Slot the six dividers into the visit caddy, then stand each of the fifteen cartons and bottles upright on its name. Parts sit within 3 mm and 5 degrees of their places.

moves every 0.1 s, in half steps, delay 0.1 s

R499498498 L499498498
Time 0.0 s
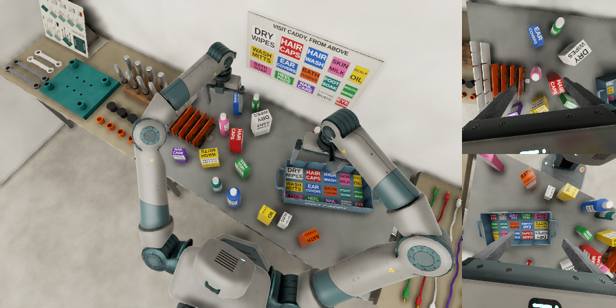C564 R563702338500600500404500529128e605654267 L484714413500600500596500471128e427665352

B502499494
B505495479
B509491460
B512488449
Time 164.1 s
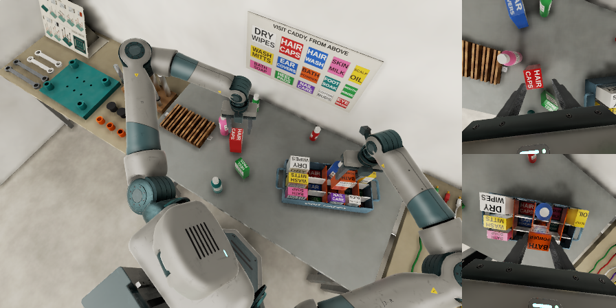C564 R599725337499600500599501488054e617655253 L497731393500600499599500488070e415644406

R502520499 L489514503
hold
hold
hold
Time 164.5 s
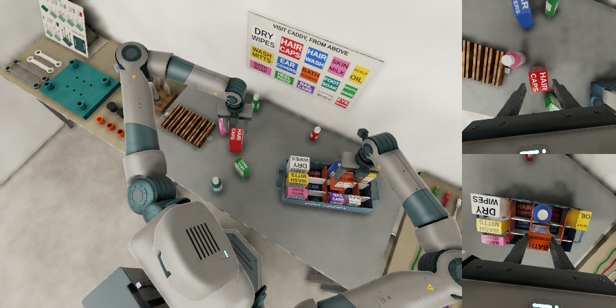C564 R600728337500600500599500487054e617656254 L495734394500600500599500489070e414645406

hold
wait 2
R501498494 L503498497
hold
hold
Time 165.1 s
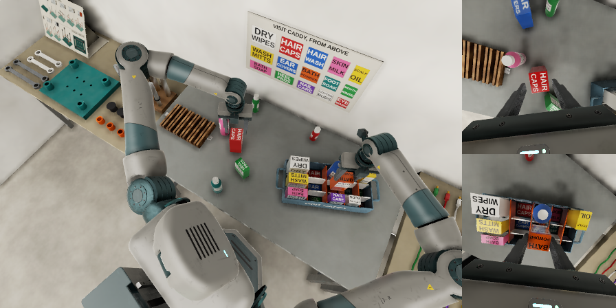C564 R600728337500600500599500487054e618656253 L496734394500600500599500489070e414645406

L501496496
hold
hold
R499510496
R499528496
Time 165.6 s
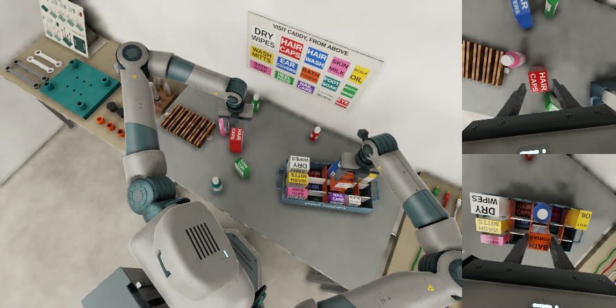C564 R600729337500600500599500487054e618657253 L496734394500600500599500489070e414645406

R499556496
R500574498 L499500498
R499576498502500500500 L499514496500502500500
R499566498 L499528496
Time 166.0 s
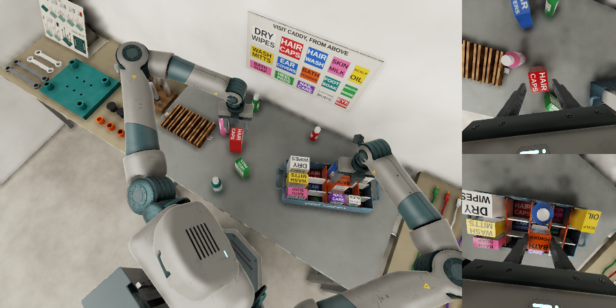C564 R600740337500600500599500487054e618663254 L496734393500600500599500489070e414645406

R499544498 L499546496
R499528498 L499554496500502500497e514542512
L499546498e510542511
R499504498500500500513 L499530498500500500497
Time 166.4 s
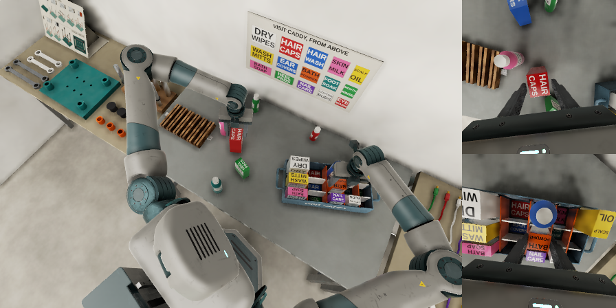C564 R600747337500600500599500487054e619667254 L496743393500600500599500488067e416651408

L500512498
L500504498500500500497
L500498498
L500498498500500500497
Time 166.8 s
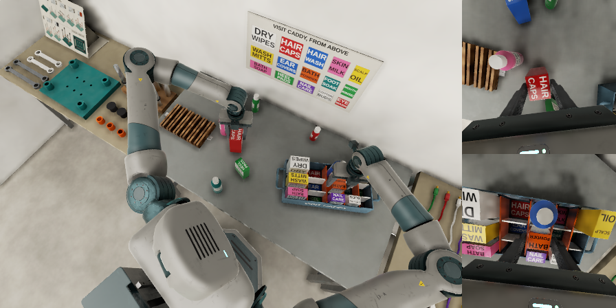C564 R600747337500600500599500487067e619667254 L496745393500600500599500488061e416653408

hold
L499498498500500500497
hold
L499498498500500500497
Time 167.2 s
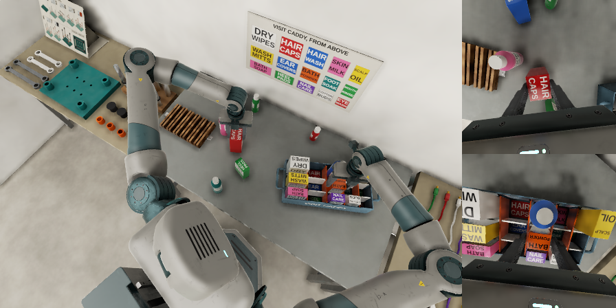C564 R600747337500600500599500487067e619667254 L496745393500600500599500488054e416653408

hold
R500494498 L500494498500500500497
R500476498 L501476496
R500450498 L501452496
R499414498 L508418492502494500500
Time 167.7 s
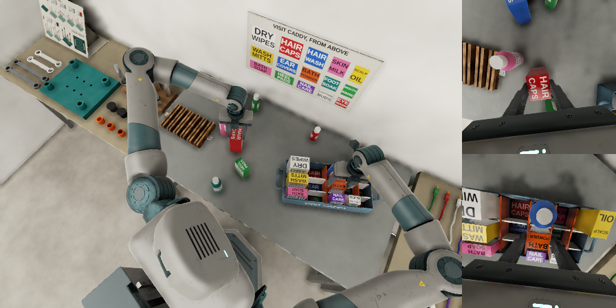C564 R600744337500600500599500487067e618665254 L496742393500600500599500488054e415652408

R498388491500498500500e495438495 L522396487502488500500e516450492
R494384476500492500500 L550396473500474500497e551438492
R487400451500482500497 L577410464500460500500e584436492
R478434416500468500500 L598426454500450500500e607438492
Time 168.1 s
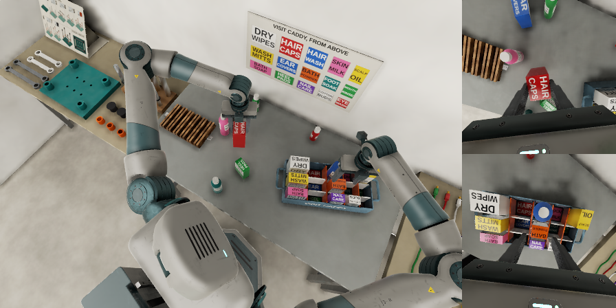C564 R599725334500600501600500492064e618655250 L503725390500600500600500501054e421642406

R470462387500456500497 L607434451500446500500e617440486
R465480369500450500500 L610436449500446500500e618442480
R462488365498448500497 L608438449500444500500e616444473
R460492364498446501500 L608438449500444498500e615448467
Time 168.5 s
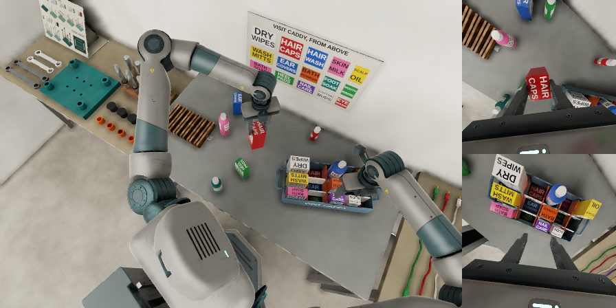C564 R594720313501600501598499519058e622652232 L522714382499600500594501534054e441631403

R461492367498446501497 L607440451500444498500e613450460
R464494373498450501500 L609442451500444498500e613454454
R466498382498454501497 L612448450500444498500e614458448
R473506409498464501500 L614462448500442498500
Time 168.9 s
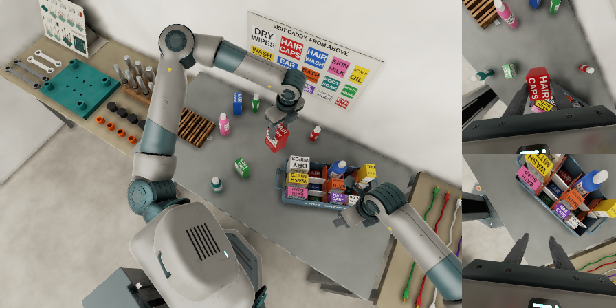C564 R588719291501600501588499548052e623653214 L541704373499600500577501564054e461622396

R481510437498476501497 L616478447500440498500
R488512464498486501500 L618490447500438498500
R491508479498492500500 L618496447500438498500
L618500447500438498500e620498425
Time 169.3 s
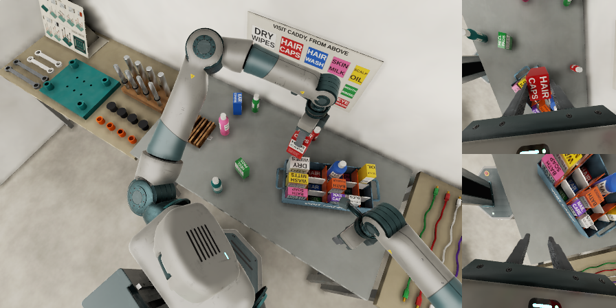C564 R586721283500600500581500558049e623655207 L563702364499600500549501587054e481619385

R495500495500498500500 L612508448500440498500
L596532456502450499500
L572562467502462499500
L542588482500476498500
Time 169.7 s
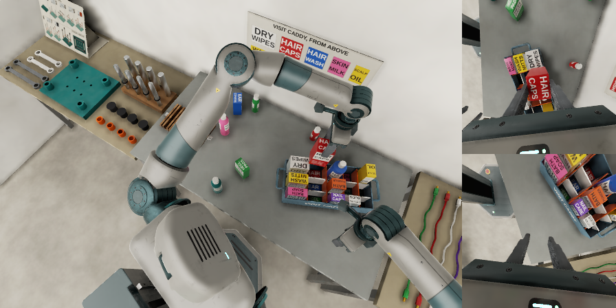C564 R586722282500600500581500559049e623655206 L581706356499600500519500598054e499622373

L518596492
L504580499500494498500
L500558498
L499534498
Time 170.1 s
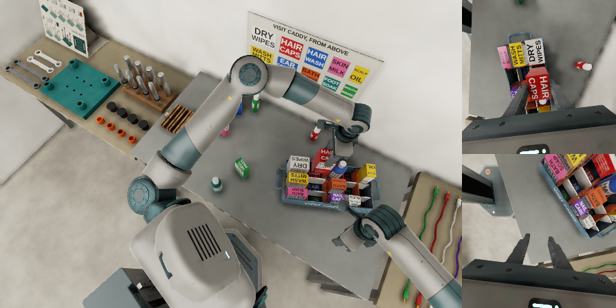C564 R585722282500600500581500559049e623655206 L584721355499600500513500599054e504629374

L497520497
L496508501
hold
hold
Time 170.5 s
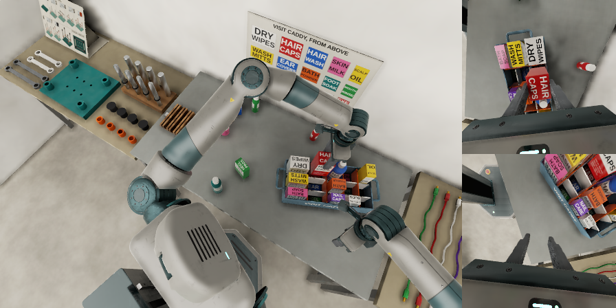C564 R585722282500600500581500559049e623655206 L584724355500600500513500599054e505631374

hold
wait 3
R495498503 L496496501
L493498502
R495498503
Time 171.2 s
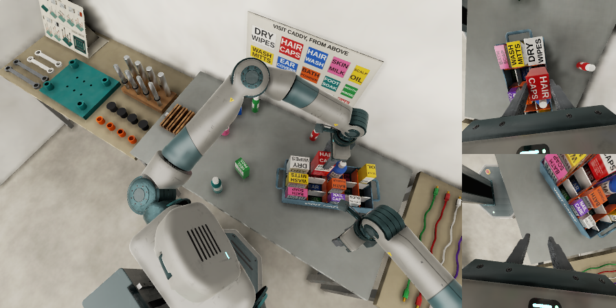C564 R585722282500600500581500559049e623655207 L584724355500600500513500599054e504631374

R496498501
hold
hold
L498512500
L498530500
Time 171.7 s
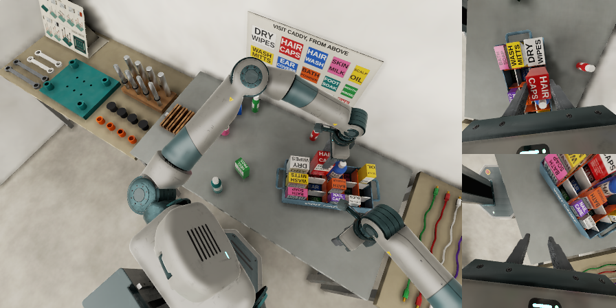C564 R585722282500600500581500559049e623655207 L583724355500600500513500599054e504631374

L498558500e516534502
L498576501e518540502
L496580501
L496568499
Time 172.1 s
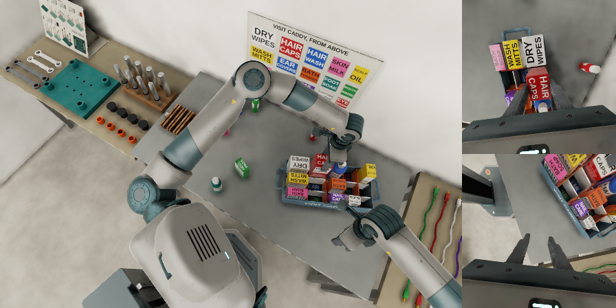C564 R585722282500600500581500559049e623655207 L584735355500600500513500599054e507637375

L496546499
L496528499500500498500
hold
L496504499500500500513
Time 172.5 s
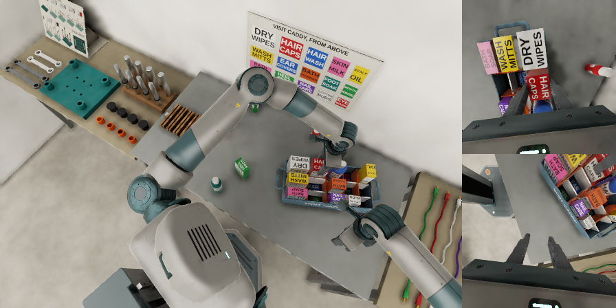C564 R585722282500600500581500559049e623655207 L583743355500600500513500599054e508640375

L498498501500500500500
hold
hold
hold
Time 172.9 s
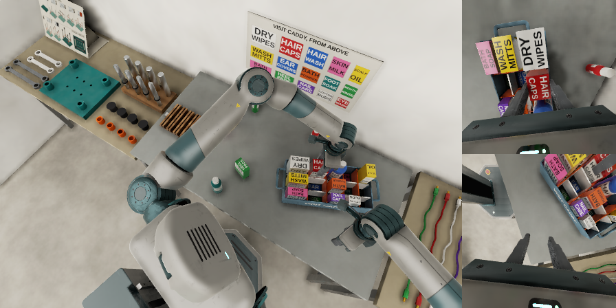C564 R585722282500600500581500559049e623655207 L583744355500600500513500599054e508641376

hold
L496494499
L496476499
L496452499
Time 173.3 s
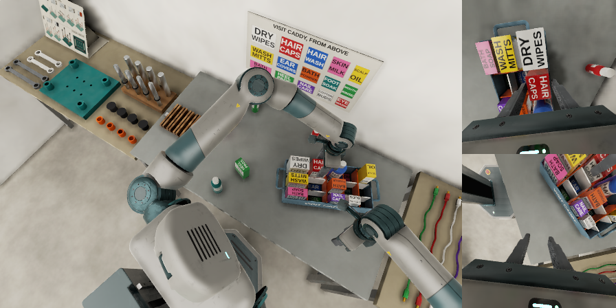C564 R585722282500600500581500559049e623655207 L583743355500600500513500599067e508640375

L498418500
R493498502 L496394501
R480500516 L484386508500500498500
R463504532 L464400520499500496497e449442514
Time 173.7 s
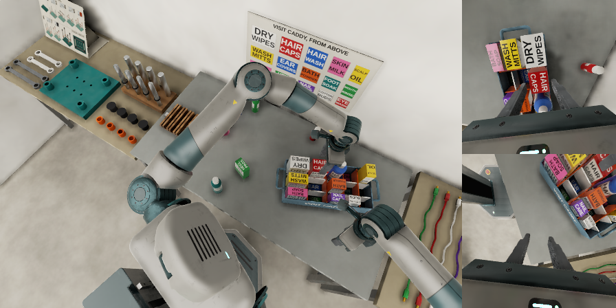C564 R585722283500600500581500559049e623655208 L583729355500600501513499599067e504631375

R438510557 L433432537500500494500
R417514576e497490627 L408464553498500491497
R403516589e490488646 L389488563498500491500
R399518592e480492654 L385496566496500491497
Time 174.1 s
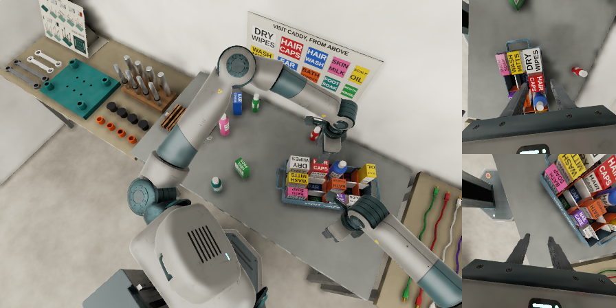C564 R574724293500600500581500559049e623653228 L572718362505600500513499599061e487623384

R399518592e473496650 L383498563497500489500
R399518590 L383498563499500489497
R399518590 L383498563499500489500
R399518590 L385498564498500491497
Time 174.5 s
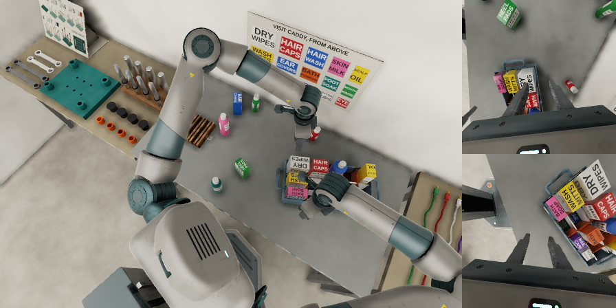C564 R557727309501600500581500559049e617653254 L552718374512599499513499599055e463622395

R401518591 L385498564498500491500e355542552
R401518591 L385498564498500491497
R401520591 L385498564499500489500
R401518591e422512614 L385498564499500489497e347564526
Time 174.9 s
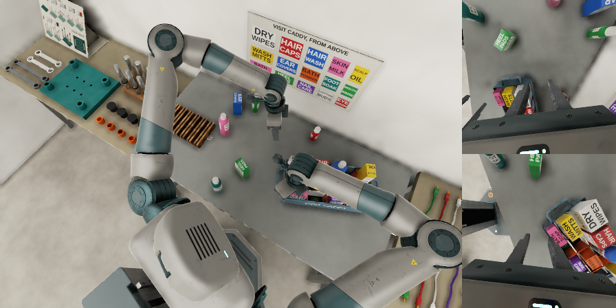C564 R540731325501600499581500559049e605655278 L532718385518598498513500599049e436629402

R401518589e417512607 L387498562499500489500e347576517
R401518589e413514600 L387498562498500491497
R403518589e408520595 L387498562498500491500
R404518587e406522588 L387498562498500491500
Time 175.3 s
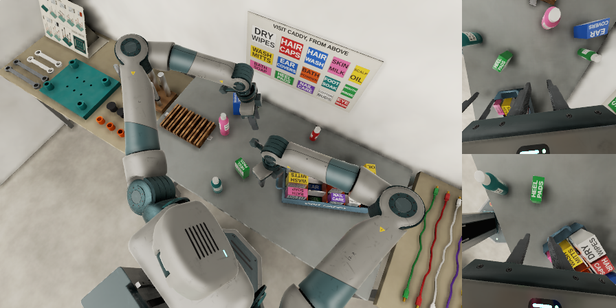C564 R522734341501600499581500559049e589657296 L512718397525597497513500599043e408642404

R409520582e408524578 L388498561500500490500
R417522574e413524567 L388500559500500490500
R438522557e434524547 L398508555500500492500
R460522537e455518530 L412520548500500494497
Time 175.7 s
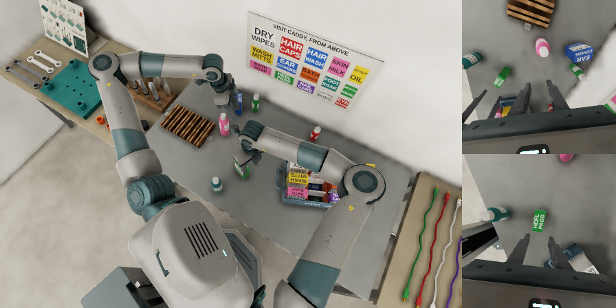C564 R506738356500600499581500559049e574660308 L492718408531595496513500599043e385654398

R481516520 L440530532499500496500
R489510510 L467532518
R495504503 L486526505
L496518501e498518501
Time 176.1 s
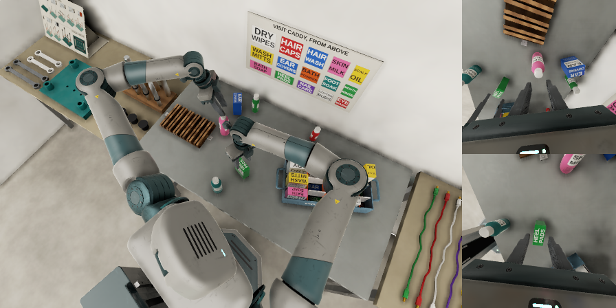C564 R502741360500600500581500559049e570662311 L482723414534594495513500599040e377662394

Le501512502
hold
hold
hold
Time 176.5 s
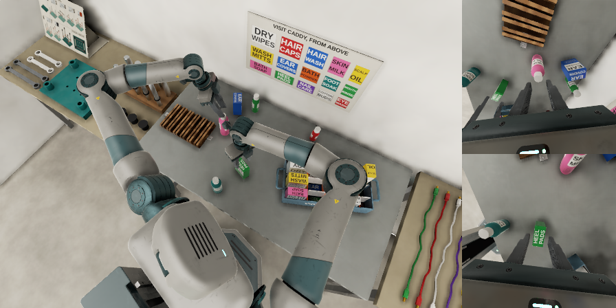C564 R502741360500600500581500559049e570662311 L481725414534594495513500599040e377663394

hold
L499498496
R501498496
R503498495
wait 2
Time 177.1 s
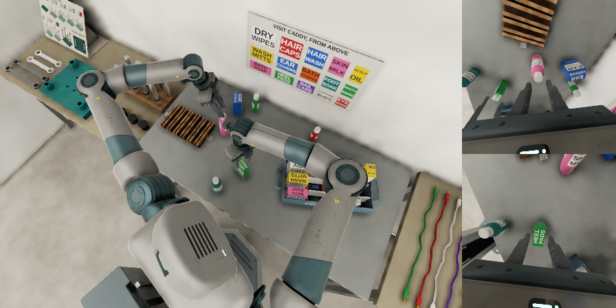C564 R503741360500600500581500559049e571662310 L481725414534594495513500599040e377663394

hold
hold
R501512496
R501528496500498500500
R501546496
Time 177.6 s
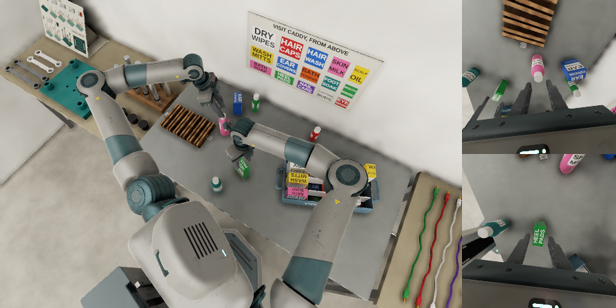C564 R503743360500600500581500559049e571663310 L481725414534594495513500599040e377663394

R500552498500498500497
R501544496
R500530498500500500497
hold
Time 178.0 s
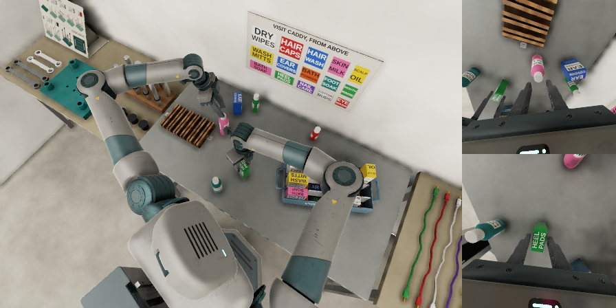C564 R503751360500600500580500560043e571668311 L481726414534594495513500599040e377663394

R500504498500500500497
hold
R499498496502500500497
hold
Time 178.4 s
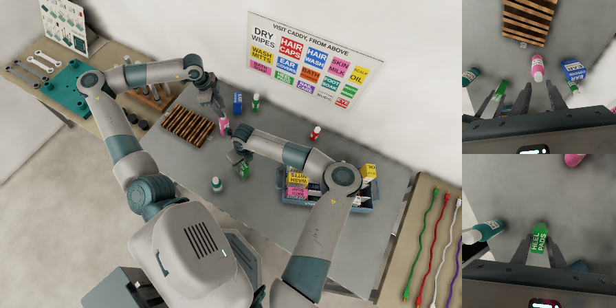C564 R503752360500600500580500560037e571669311 L481725414534594495513500599040e377663394

R501498496500500500497
R500498498
R500498498500500500497
hold
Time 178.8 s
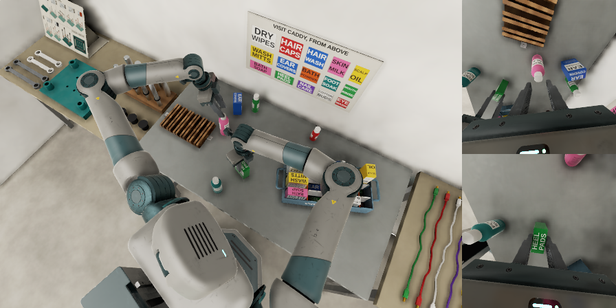C564 R503752360500600500580500560033e571669311 L481725414534594495513500599040e377663394

R500498498500500500497
hold
R500494498
R499476496500500500497
